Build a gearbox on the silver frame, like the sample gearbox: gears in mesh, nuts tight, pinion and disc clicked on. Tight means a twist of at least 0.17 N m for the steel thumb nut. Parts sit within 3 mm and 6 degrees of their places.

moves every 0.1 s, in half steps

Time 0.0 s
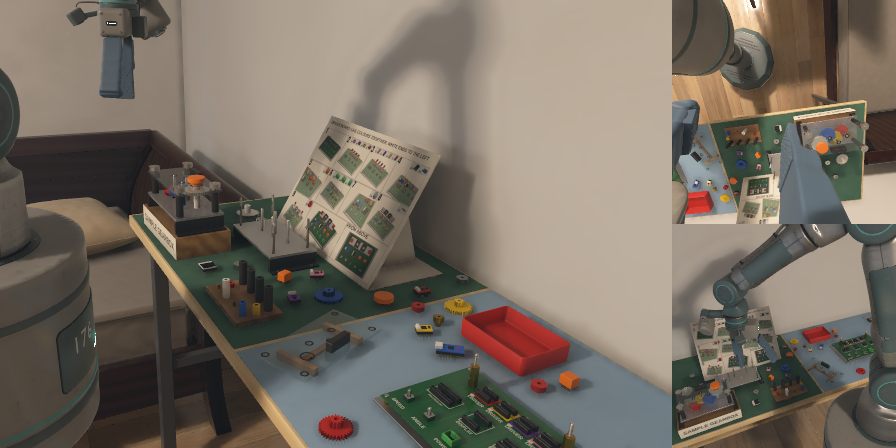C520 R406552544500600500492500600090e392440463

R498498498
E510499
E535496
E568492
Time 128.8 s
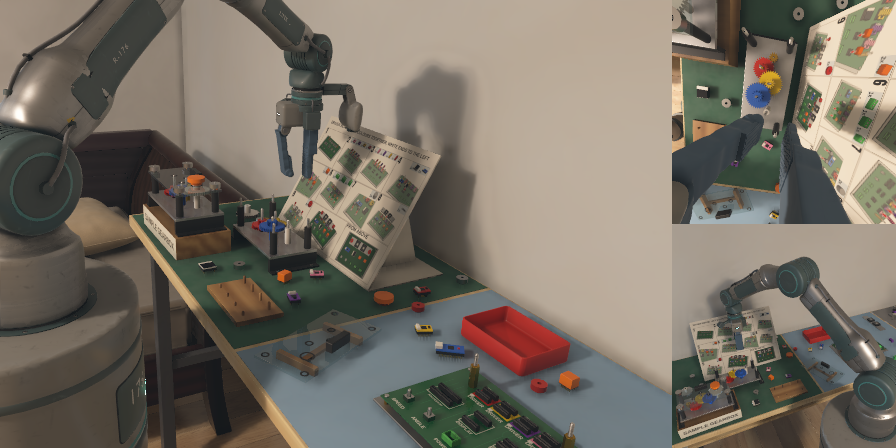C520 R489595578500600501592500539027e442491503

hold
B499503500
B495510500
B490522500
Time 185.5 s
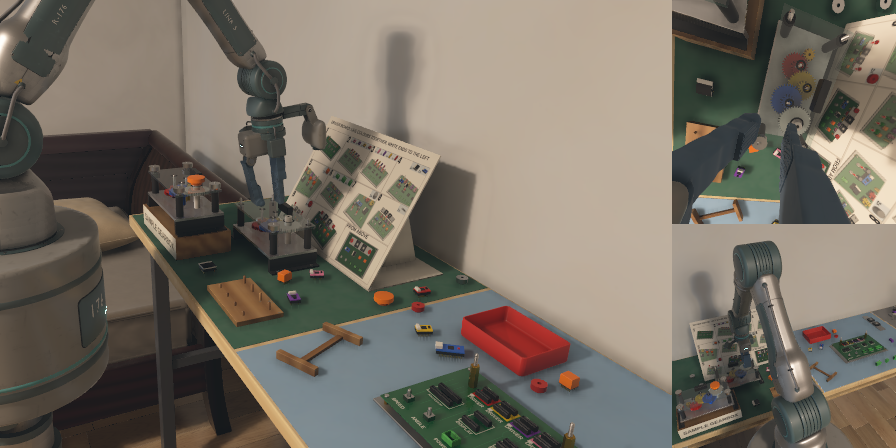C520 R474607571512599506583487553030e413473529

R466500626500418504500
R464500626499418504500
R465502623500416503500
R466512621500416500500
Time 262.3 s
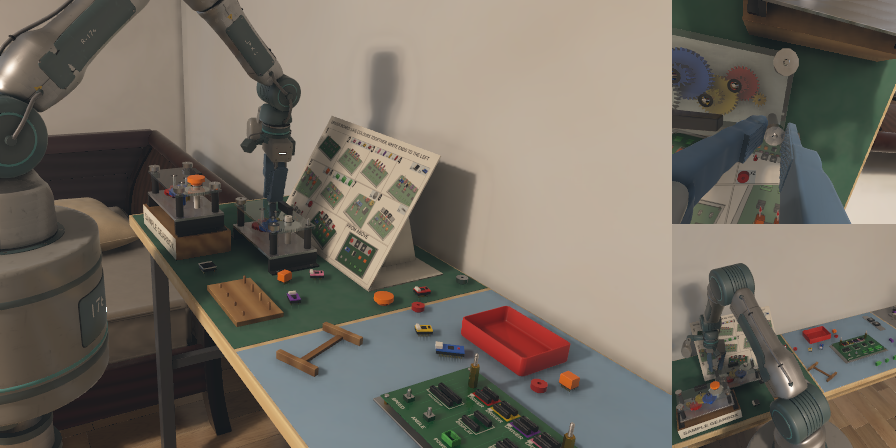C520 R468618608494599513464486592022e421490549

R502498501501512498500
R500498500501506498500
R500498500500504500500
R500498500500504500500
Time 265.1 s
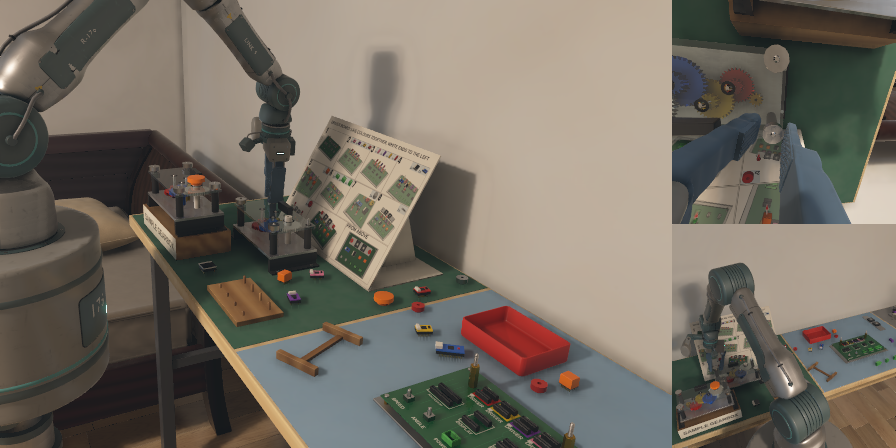C520 R469617608495599513472486595030e421489549

R503452484501486498500
R509446469501468498500
R516458453499444497500
R521478441497426497500
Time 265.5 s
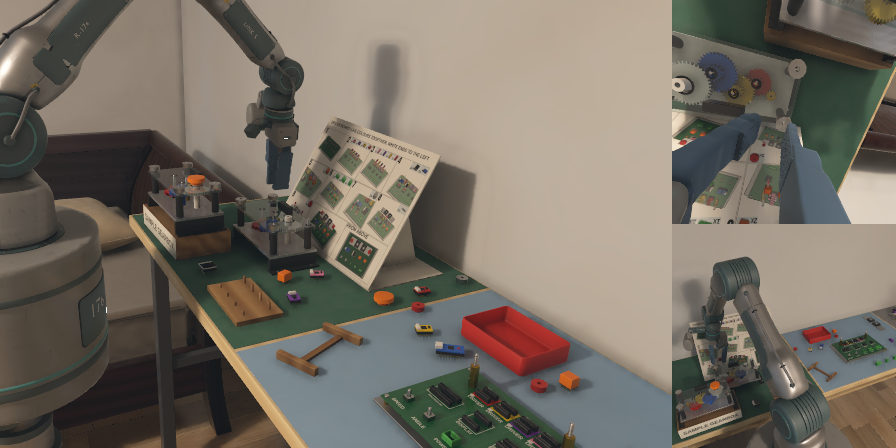C520 R471607603494599512451486586030e419484544

R525492433498418496500
R526496432498416496500
R527496429500414494500
R527496429501414494500
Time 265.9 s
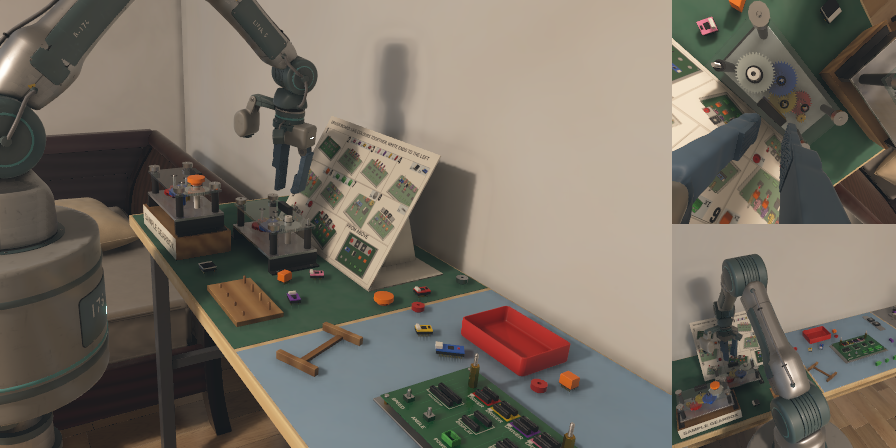C520 R477607589491599507410489542030e422483538

R527496428500414496500
R526498430501414496500
R526496431502414496500
R527496429502416496500
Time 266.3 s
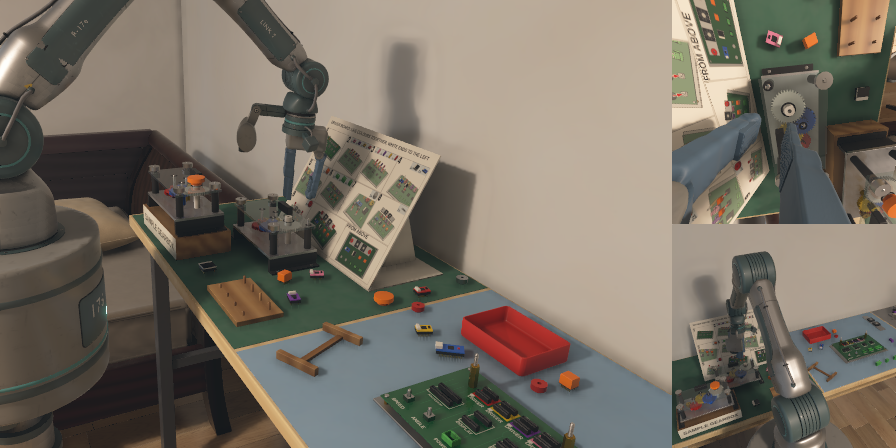C520 R483607574492600503402492480030e425482532

R526496434501420496500
R523498438501424496500
R517496452502442496500
R511496468501462498500
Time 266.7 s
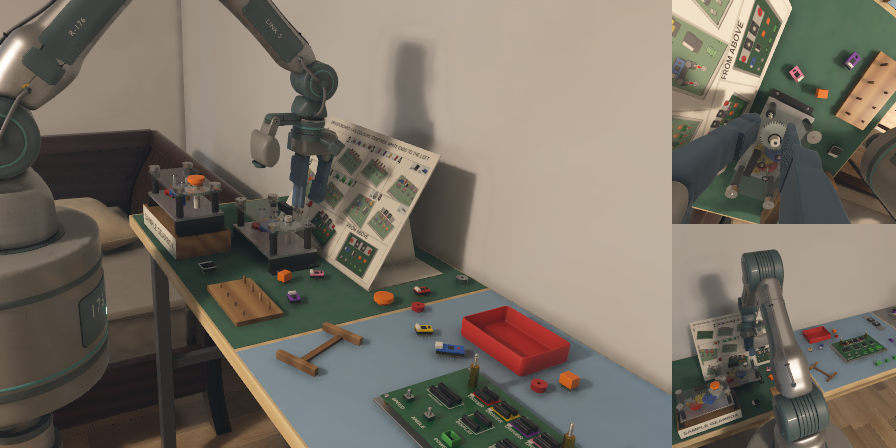C520 R487606563493600501424495436030e427481527

R503498484500480500500
R501498493
hold
hold
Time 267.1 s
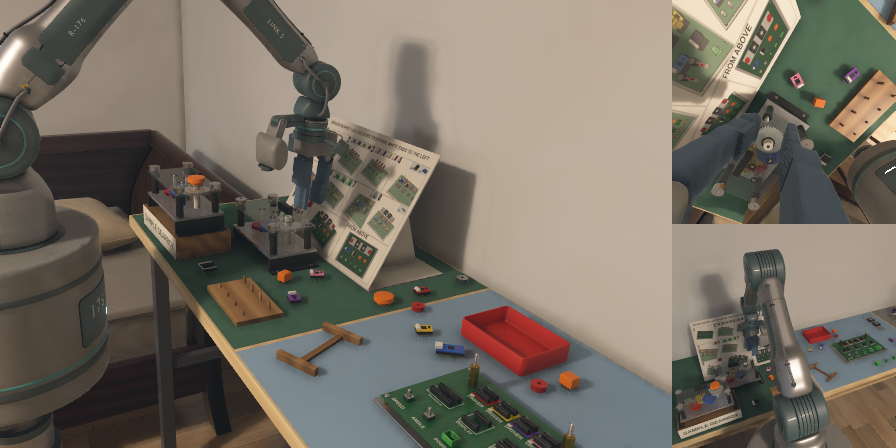C520 R489606560492600500432495426030e427481526

hold
B503496500
B510487500
B519476500
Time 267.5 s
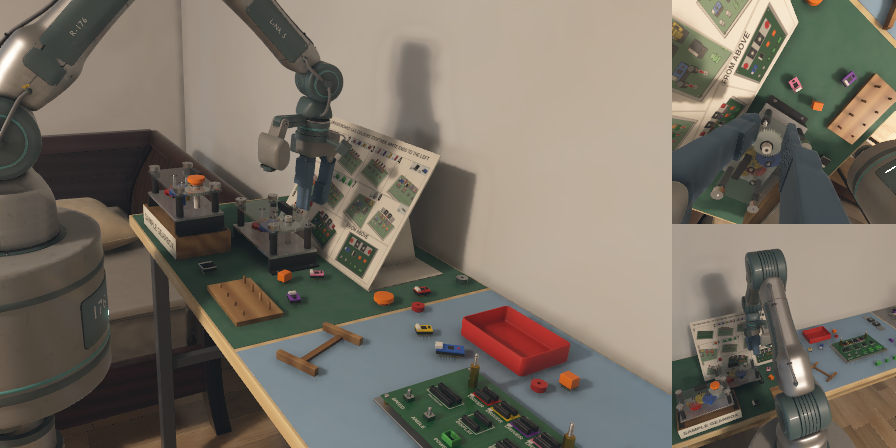C520 R491606557493600500432495427030e429481524

B527466500
B532458500
B536453500
B539450500
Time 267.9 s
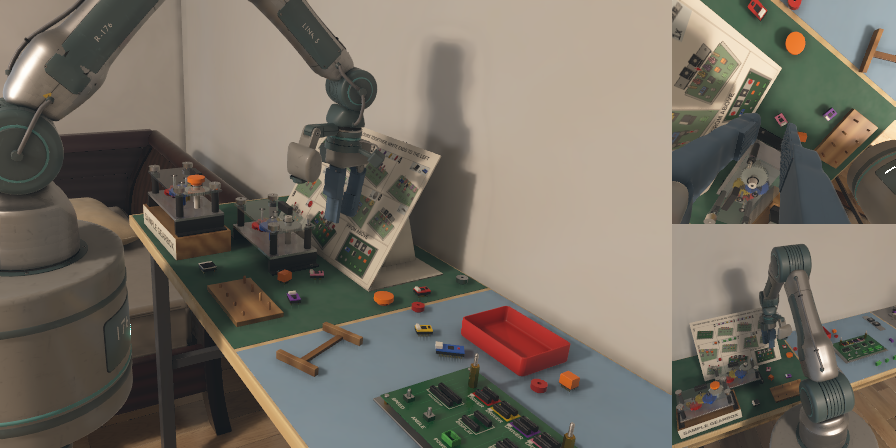C520 R507606540493600500432495427030e444481509

B539450500
B537453500
B532458500
B526466500
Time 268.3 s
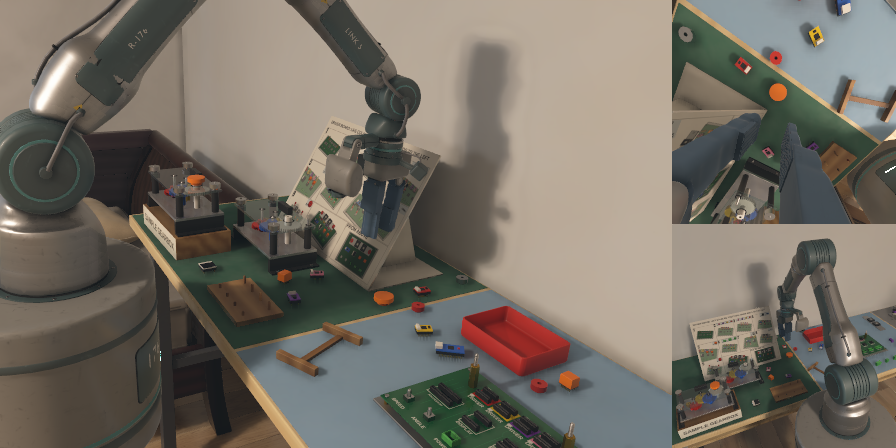C520 R524606522492600500432495427030e461481491

B519475500
B511486500
hold
hold
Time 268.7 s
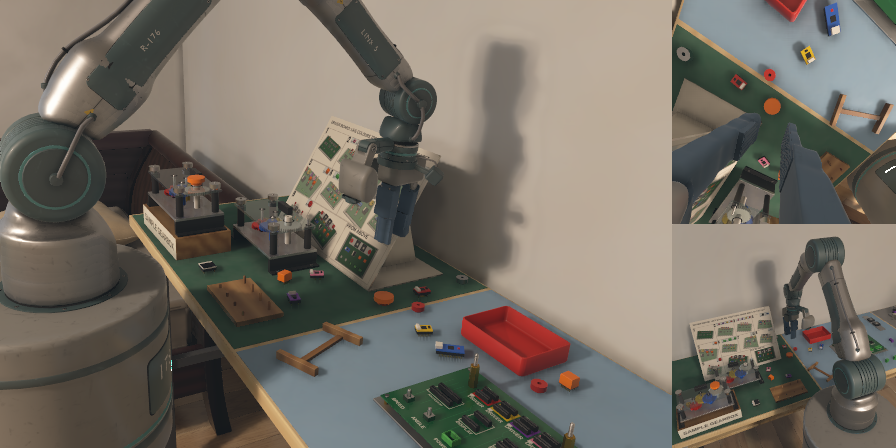C520 R528606518492600500432495427030e466481484

hold
hold
hold
hold
hold
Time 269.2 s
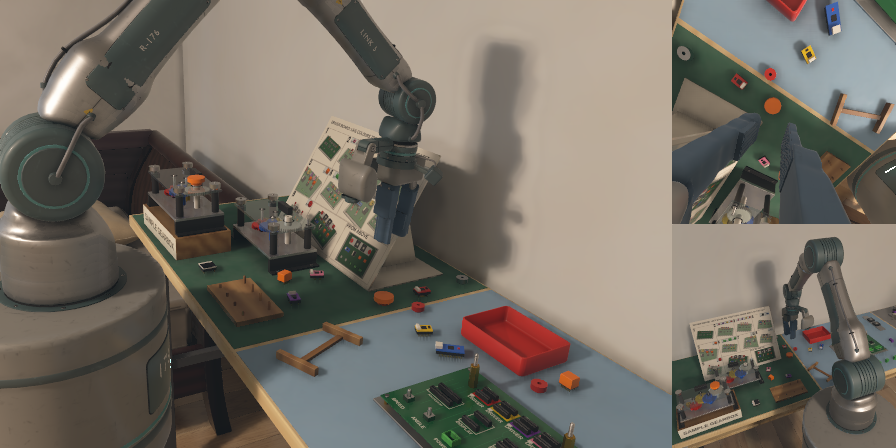C520 R528606518493600500432495427030e467481485

R500484500500500500538
R507468502
R526448511
R550440522
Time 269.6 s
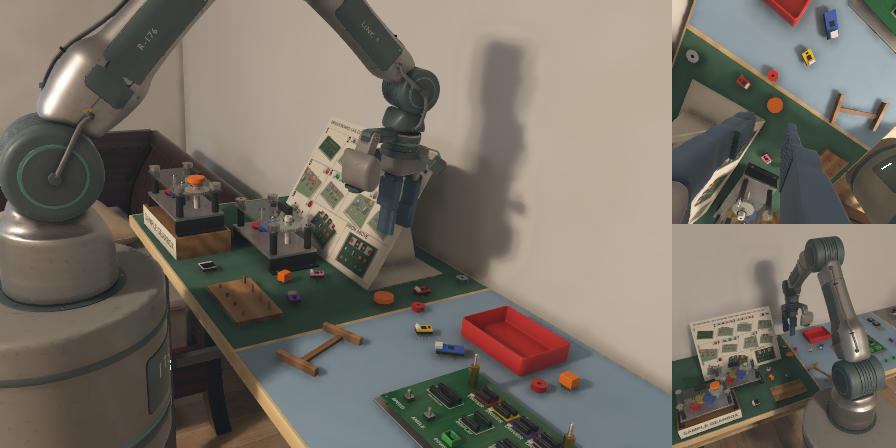C520 R530601519493600500432495427046e466480484

R579456536
R597484543
R604514548
R597536546
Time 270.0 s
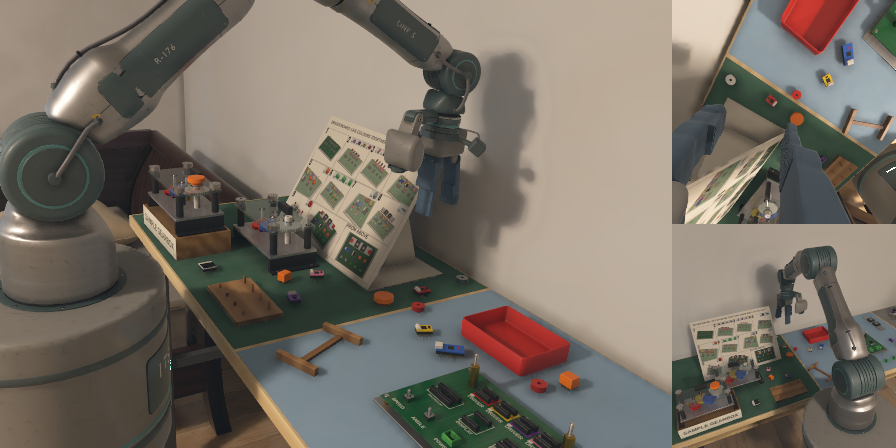C520 R550596528492600500432494427068e477492489

R575566534
R550592522
R526604511
R511598506
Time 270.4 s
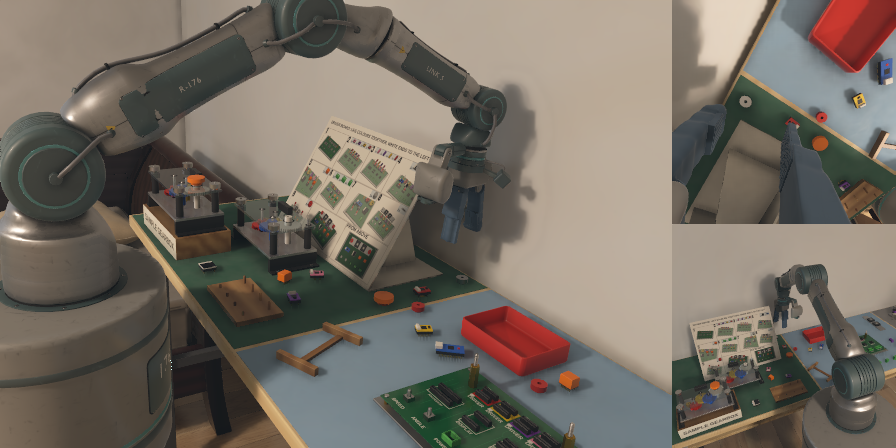C520 R562614534491600499432494427068e488511495

R501572501
R500544500
R499518499
hold
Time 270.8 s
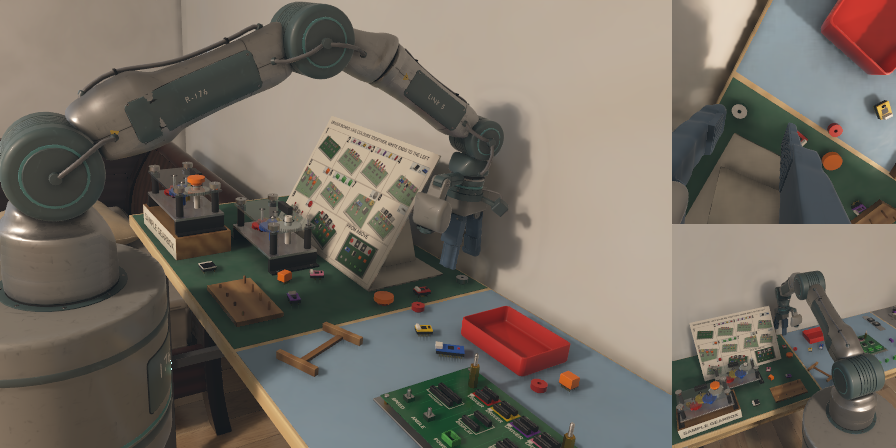C520 R562625534492600500432495427068e491517496

hold
hold
R501508504
R505522512
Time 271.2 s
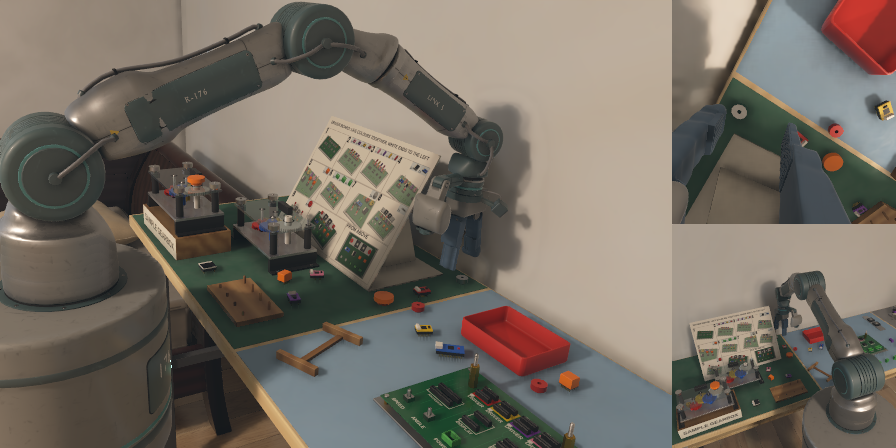C520 R562625534492600500432495427068e491518497

R508538520499498499500
R509546522
R505544514
R501534504
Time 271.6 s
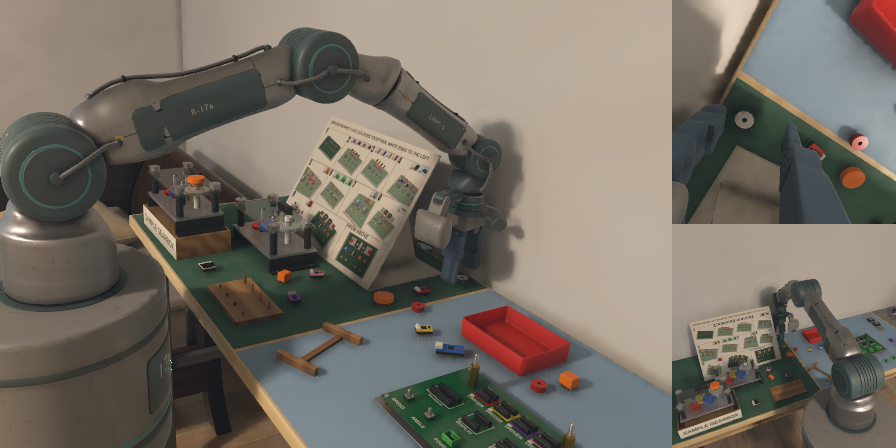C520 R564634539493600499433494426068e493528500

R497522500
R497516500
R499508499
hold
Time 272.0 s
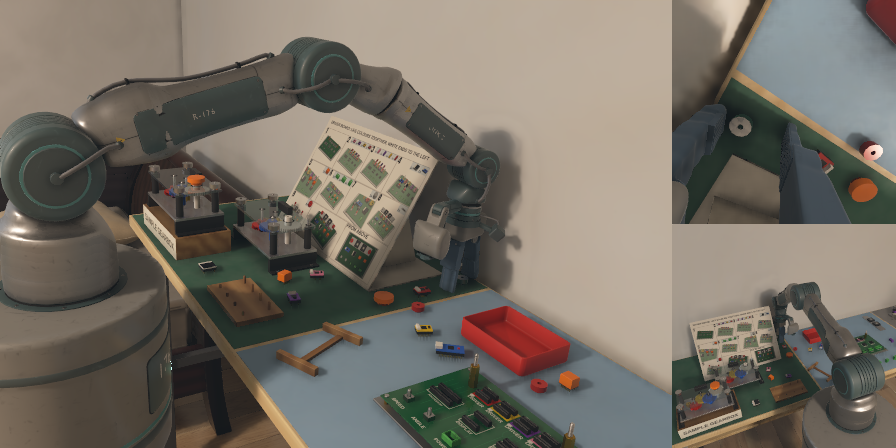C520 R565640539493600499433495426068e494530500

R497496497
hold
hold
R496496496501500501463
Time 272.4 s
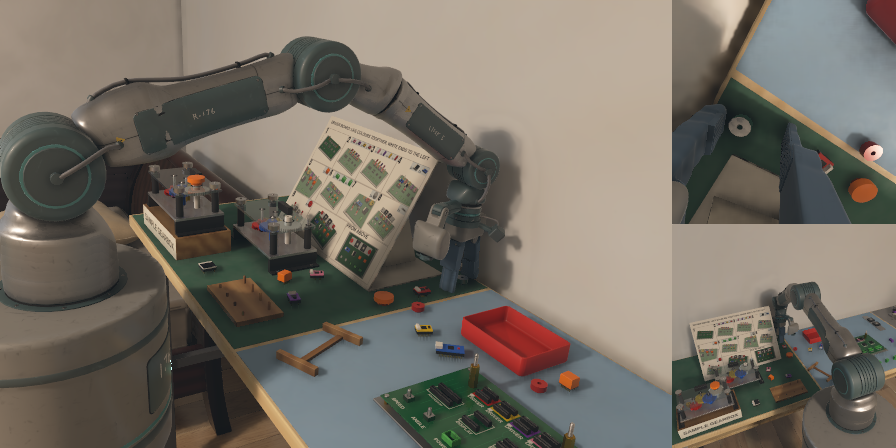C520 R564639539493600499433495426068e494530500

R493496493501498501500
R489496488
R485496486
R487498485
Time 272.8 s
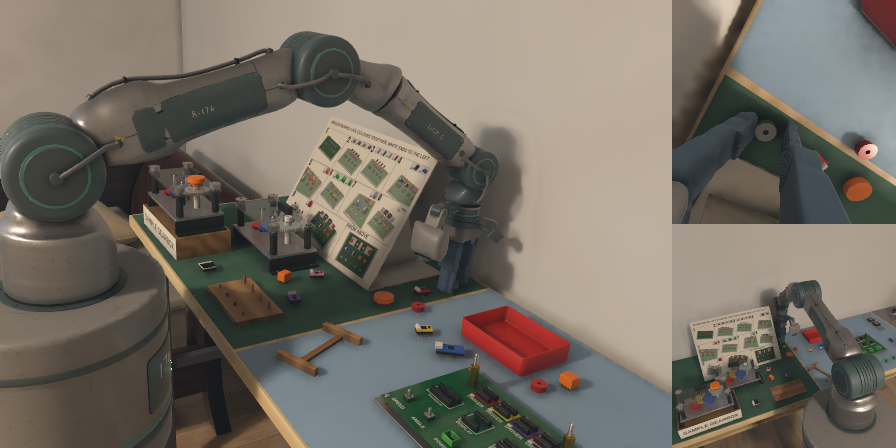C520 R563639537492600500433495426031e493528499

R491496490
hold
R497498497
R497498497
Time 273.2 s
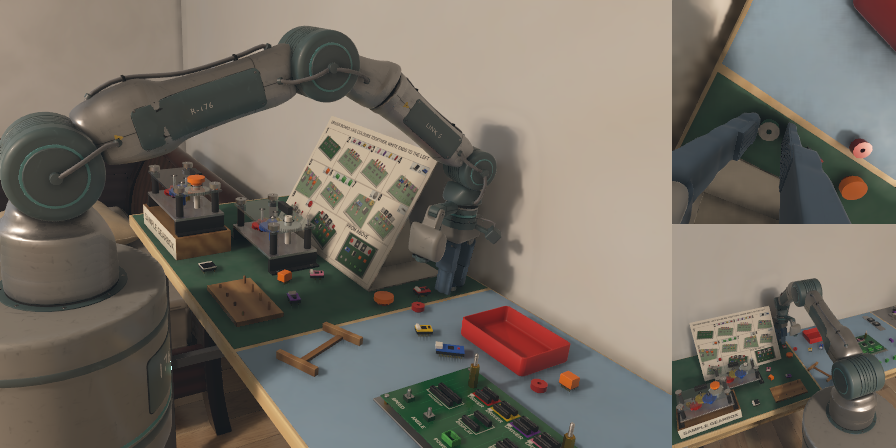C520 R562639536492600500433495426031e493526499

hold
hold
R503500500493502498500
R506502500488504495500
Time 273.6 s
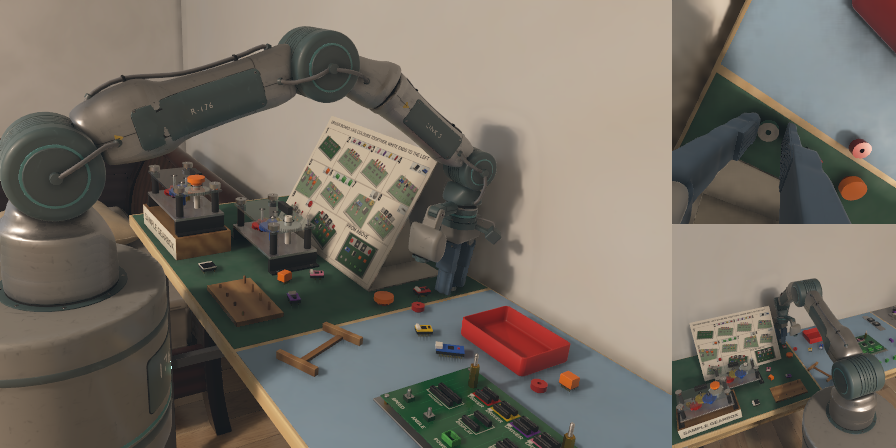C520 R562639536492600499433494426031e493527499

R504502502490504495500
hold
hold
R497498497
hold
